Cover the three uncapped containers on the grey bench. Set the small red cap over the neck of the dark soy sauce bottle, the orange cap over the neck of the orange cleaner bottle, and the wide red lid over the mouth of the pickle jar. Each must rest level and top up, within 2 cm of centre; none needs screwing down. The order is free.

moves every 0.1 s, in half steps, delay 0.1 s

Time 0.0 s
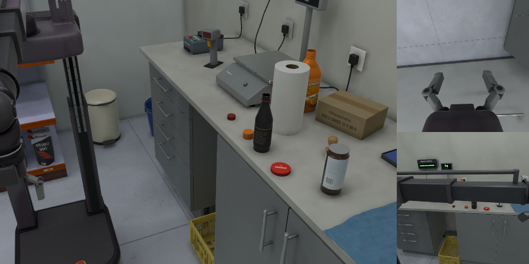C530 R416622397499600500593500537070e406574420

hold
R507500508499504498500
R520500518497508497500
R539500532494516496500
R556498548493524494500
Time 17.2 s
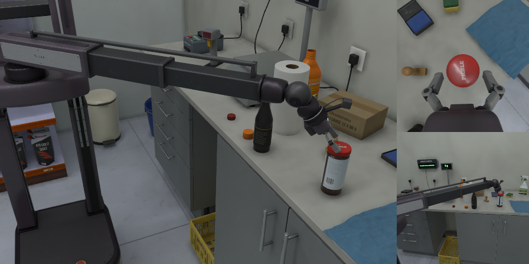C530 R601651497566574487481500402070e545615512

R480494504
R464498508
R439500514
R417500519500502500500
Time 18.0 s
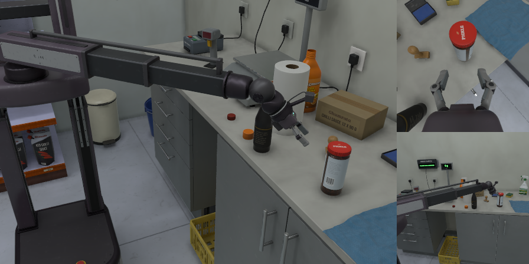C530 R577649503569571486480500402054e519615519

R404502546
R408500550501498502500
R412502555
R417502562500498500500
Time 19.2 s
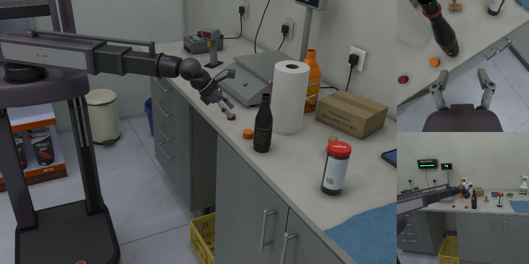C530 R527650549569572493490500400054e469615559

R487500605501486502500
R494500606501484502500
R502502605503484501500
R506500605503484501500
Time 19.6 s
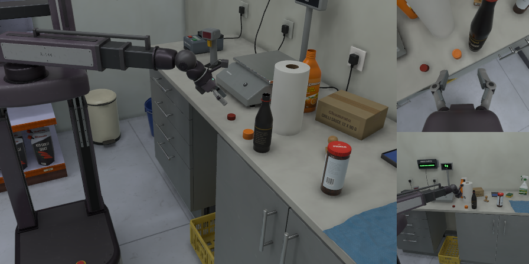C530 R523650572569573500501499400054e465615576

R513500605500482500500
R516500604500482500500
R520500598500484500500
R521500589501486502500
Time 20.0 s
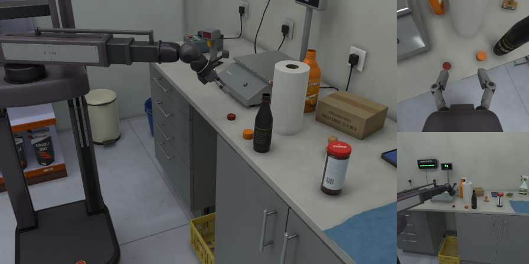C530 R525650595568573509514499401054e467615592

R516500567503490501500
R512500545502492499500
R506500521
hold
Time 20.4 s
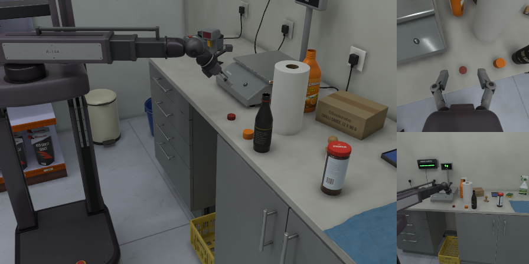C530 R529650611566573515522500402054e471614603

hold
hold
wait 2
R499508498e500508500
R499520498e500520500
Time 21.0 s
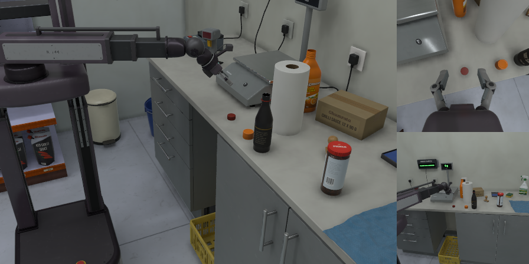C530 R529650612567573515522500403054e471615603

R500534500e502534499
R502546499e503540501
R500556500e507544501
R500558500e507544501
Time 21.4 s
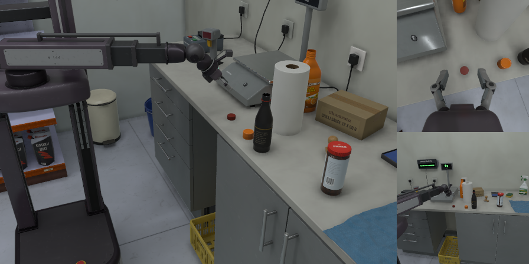C530 R529657612566573515522500403054e471621603

R500552500e503542501
R500550500e502542499
R500550500e502542499
R500550500e502542499
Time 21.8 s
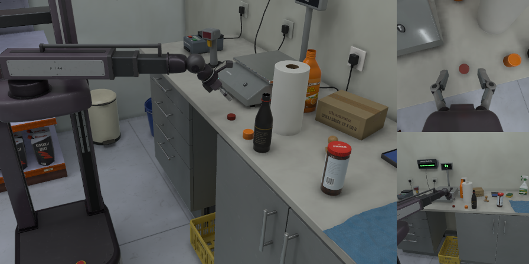C530 R529668612565574515522500403054e472631603

R500552500e502542499
R500552500e502542499
R500550500e502542499
R500542500e497542499
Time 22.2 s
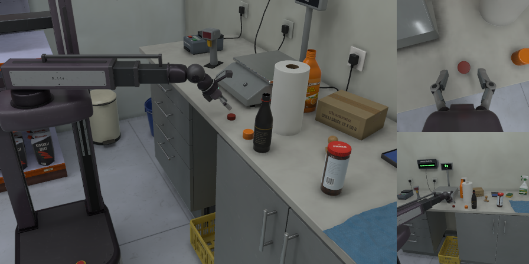C530 R529678612565574515522500403054e472641603

R500528500e495532498
hold
R499500498
hold
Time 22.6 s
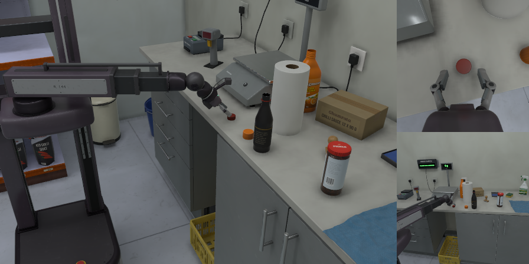C530 R529684612567573515522500403054e471648603

hold
hold
R504508500499500507500
R506514500496500512500
R511518500496500517500
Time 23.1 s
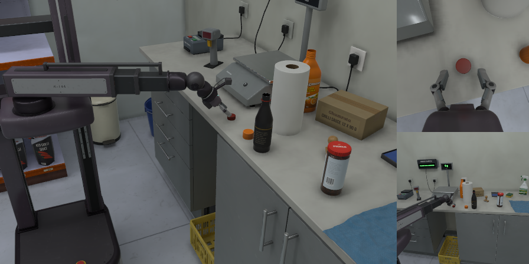C530 R529684612565575515522500403054e472648603

R512518502496500517500
R514514503497500514500
R512512502498500512500
R507508501499500507500
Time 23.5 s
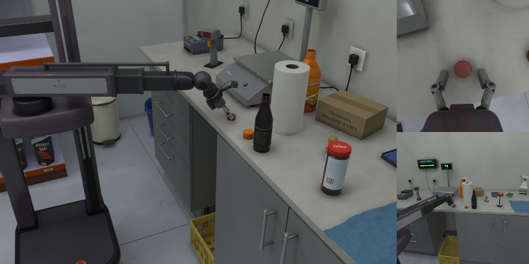C530 R532688612556582513522500403054e479648604

hold
R500500500501500502500
R500500500500500500475
R502500499
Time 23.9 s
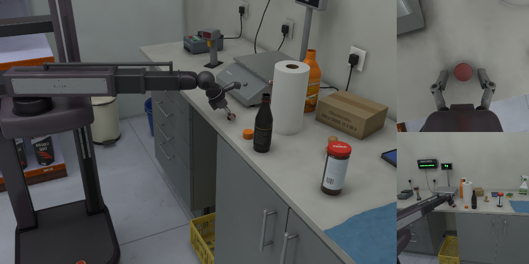C530 R533689612553584512522500403054e482648605

hold
hold
hold
hold
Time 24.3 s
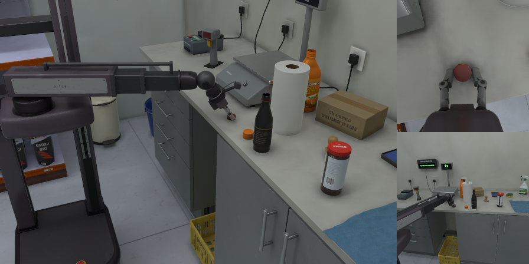C530 R533689612553584512522500403033e482648605

hold
R500500500500500500494
hold
hold
hold
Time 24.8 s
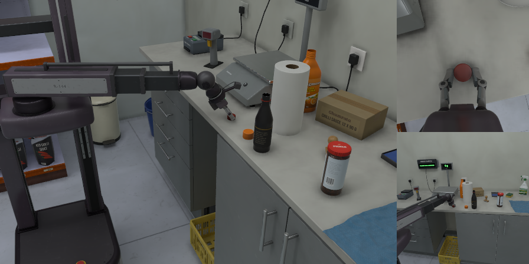C530 R533689612553584512522500403033e482648605

hold
R499498498
R499492498e500492500
R500480500e502480499
R500470500e502470499
R500462500e500462500
